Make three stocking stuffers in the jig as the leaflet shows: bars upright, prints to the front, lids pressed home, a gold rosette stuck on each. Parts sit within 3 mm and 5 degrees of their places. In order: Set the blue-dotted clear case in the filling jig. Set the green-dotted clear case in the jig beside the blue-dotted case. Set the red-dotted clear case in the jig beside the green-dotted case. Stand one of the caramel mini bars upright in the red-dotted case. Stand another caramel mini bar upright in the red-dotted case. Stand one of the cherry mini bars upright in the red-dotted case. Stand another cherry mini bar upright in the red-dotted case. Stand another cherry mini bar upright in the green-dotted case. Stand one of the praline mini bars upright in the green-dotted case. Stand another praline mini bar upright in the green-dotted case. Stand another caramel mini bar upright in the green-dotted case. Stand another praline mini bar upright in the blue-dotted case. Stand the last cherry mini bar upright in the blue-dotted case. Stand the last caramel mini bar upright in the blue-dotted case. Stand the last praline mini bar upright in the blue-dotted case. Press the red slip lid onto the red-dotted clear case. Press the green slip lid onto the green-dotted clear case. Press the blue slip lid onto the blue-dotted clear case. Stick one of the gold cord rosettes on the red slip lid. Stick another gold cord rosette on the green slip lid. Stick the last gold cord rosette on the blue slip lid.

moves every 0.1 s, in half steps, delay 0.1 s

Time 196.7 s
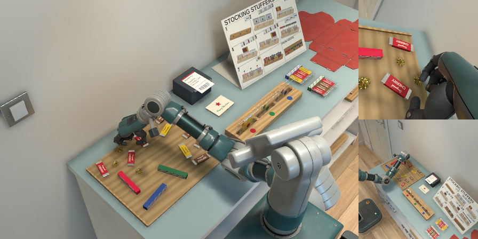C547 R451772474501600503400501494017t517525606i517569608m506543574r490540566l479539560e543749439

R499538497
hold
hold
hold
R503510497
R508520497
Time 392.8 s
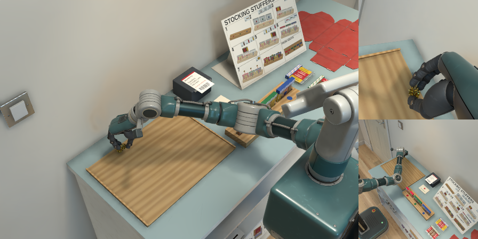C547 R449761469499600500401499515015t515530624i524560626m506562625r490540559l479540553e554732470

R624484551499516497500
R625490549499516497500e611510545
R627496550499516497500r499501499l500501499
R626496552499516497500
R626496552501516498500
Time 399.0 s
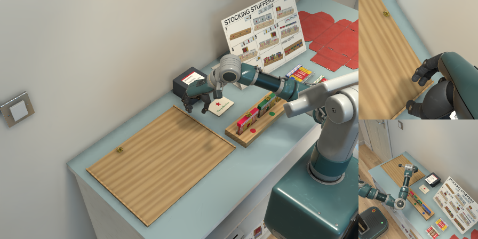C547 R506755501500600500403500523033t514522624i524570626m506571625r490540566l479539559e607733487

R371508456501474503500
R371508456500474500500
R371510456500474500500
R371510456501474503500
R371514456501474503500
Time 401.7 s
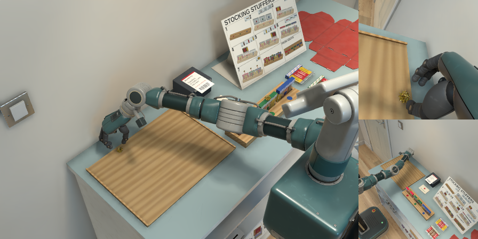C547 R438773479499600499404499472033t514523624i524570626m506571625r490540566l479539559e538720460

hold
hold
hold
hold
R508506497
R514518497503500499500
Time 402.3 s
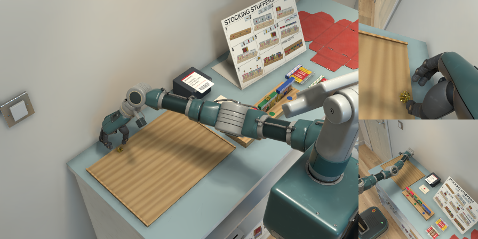C547 R438773479499600499404499472033t514523624i524570626m506571625r490540566l479539559e537721458

R515528496
R509528495
R502524494e493492495
R502516496e492486499
hold
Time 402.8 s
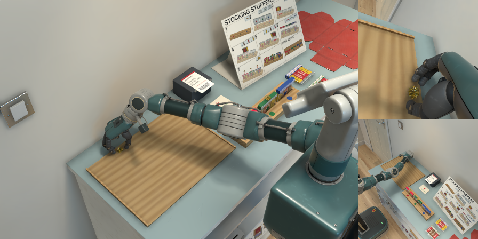C547 R440780478500600500404500472033t514523624i524570626m506571625r490540566l479539559e539725458

hold
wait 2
R502500494t501502500i500496500m500497500
Rt501504500i500494500m500495500
Rt500504500i500494500
Rt500504500i500494499m500495500
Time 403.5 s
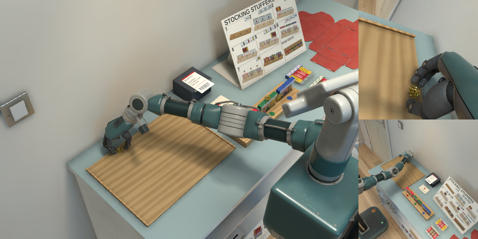C547 R440781479500600500404500472026t515525624i524566626m506567625r490540566l479539559e539724459

Rt500503500i500494499m500495500
Rt500504500i500495500m500495500
Rt500504500i500496500m500495500
Rt500502500i499500500m500499500
Rt501507498i499498499m500497498r500500499l500500499
Rt501513496i499496498m499495497r500500497l501500497
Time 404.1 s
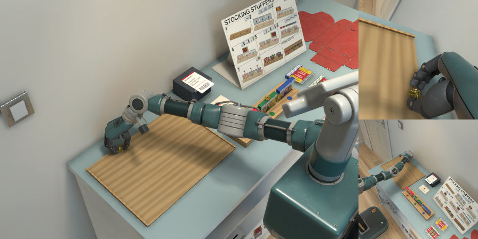C547 R440780479500600500404500472018t515528625i523560626m507562626r490540566l479539559e539724459

R503494497t501514496i499494498m499494497
R503474497t501514496i499493498m500493497r500500497l501501497
R505452498r500500497l501500498e510486522
R522426505499500502500l500500498e535490545
R546412515498502504500r500500497l500500498
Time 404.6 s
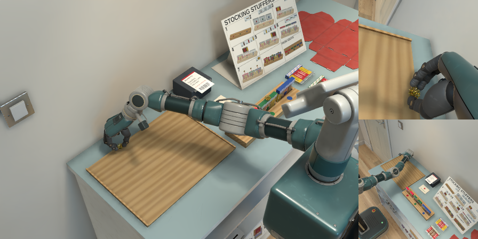C547 R440775479500600501404500472016t515530624i523560625m507561625r490540561l479540555e540723461

R581420528496502509500
R607440539495504511500r500501497l500501498
R627460550495504513500
R630470551496504514500
R632484552496504514500r500501498l500501498
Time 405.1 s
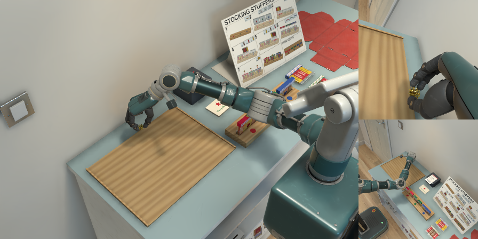C547 R463758488491600498404491475016t515530624i523559625m507561625r490541558l479541553e565729479

R630490551495504513500
R632494552495504513500
R632494552496504514500r499502499
R632496552497506512500
R632496552497508512500
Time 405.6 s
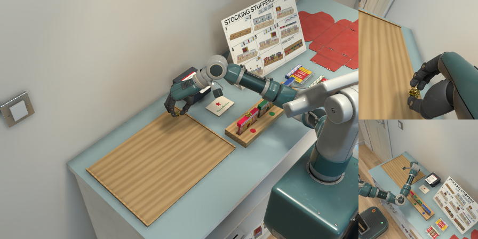C547 R496756502478598496405478479016t515530624i523559625m507561625r490543556l478541551e599736486

R630496551497508512500
R630494551498508510500
R628494550499510508500
R628496550499512508500
R629496549499514506500
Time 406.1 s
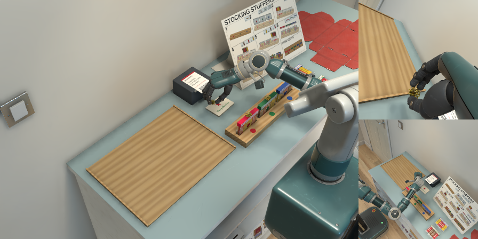C547 R528755515469595497406469488016t515530624i523559625m507561625r490543556l478541551e631733482

R627494548498516504500
R619494547499518502500
R610494543500520500500
R605496540501522498500e556472465
R605494538500524496500e542502462
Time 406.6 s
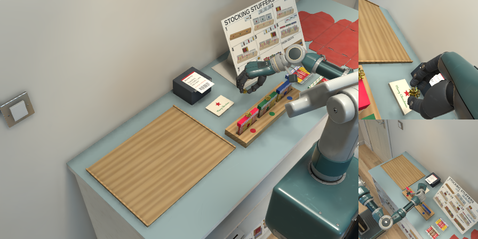C547 R558754528466594502406466503016t515530624i523559625m507561625r490543556l478541551e655720474

R609496540497528492500e535518458
R612494543497536488500e533514460
R610494543495544481500e529502467
R597494537490552472500
R577494533487556469500
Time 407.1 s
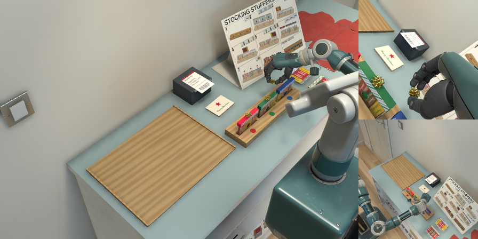C547 R586752540476597508408475531016t515530624i523559625m507561625r490543556l478541551e664721464

R558500527483556469500
R543510521485550474500
R529524513488540482500
R516530504493526491500
R507520499
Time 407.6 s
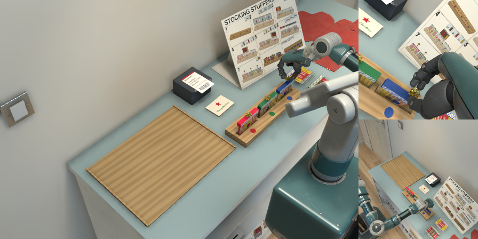C547 R599755545499600501426499567016t515530624i523559625m507561625r490543556l478541551e666715464

R503506499501504498500
hold
R500498496
hold
R497504497
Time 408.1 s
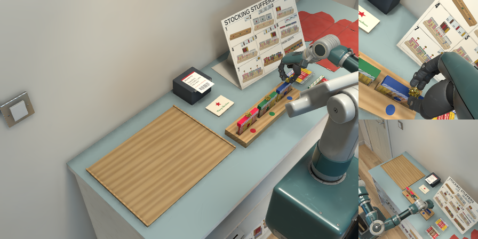C547 R599757546500600501428500570016t515530624i523559625m507561625r490543556l478541551e666714464

R493514497
R493514497
R495510496
R500506496
R500508496
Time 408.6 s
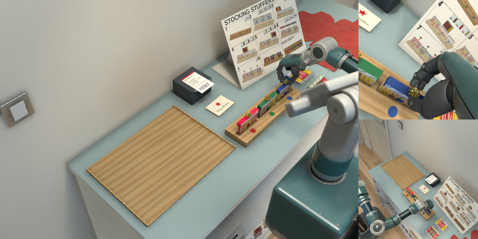C547 R598760546500600500428500570016t515530624i523559625m507561625r490543556l478541551e666714465

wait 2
Rt501511497m499494498
Rt500505499i500497499m500498499
Rt500499500i500501500m500501500
Rt500499500
Rt500498500i500502500m500502500
Rt500498500i500503500m500502500
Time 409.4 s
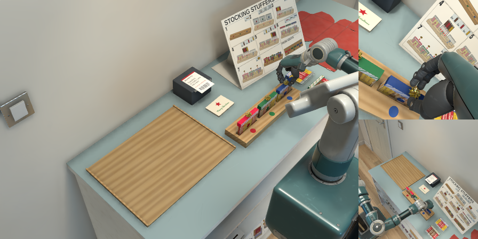C547 R598760546500600501428500570019t515528624i524561625m507563625r490543556l478541551e666714464

Rt500496500i500505500m500505500
Rt500495500i500508500m500507500r500499502l500499501
Rt500497500i500507500r500498506l500498505
Rm500503500r500499504l500499504
Rr500499506l501499506
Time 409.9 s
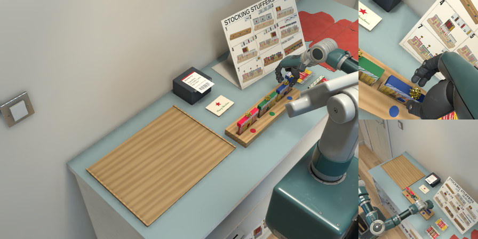C547 R598761546500600500428500570031t514523624i524569625m507570625r490542558l478540552e666714464

R502482496r500499505
R502460496l501499504
R507430490e502492501
R515412480r500500501
R534414462
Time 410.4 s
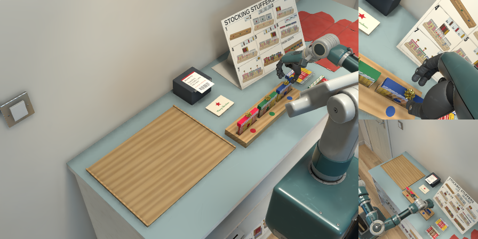C547 R599754545500600501428499570033t514523624i524570625m507571625r490540565l479539559e666714464

R551430446
R557454444
R546474452498500499500
R528490471
R510496487
